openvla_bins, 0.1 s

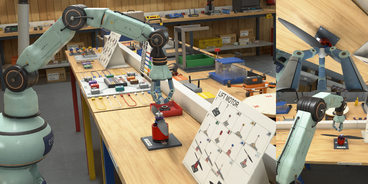R 97 32 1821, 6 97 25, 23 23 -95, 18, tips 0 -16 146, 14 9 146, -16 9 146. Base. Camera 662, -6 -97 -25

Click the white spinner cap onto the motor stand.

126 133 122 128 128 128 6 128 128 128 128 128 128 128 128 128 128 128 128
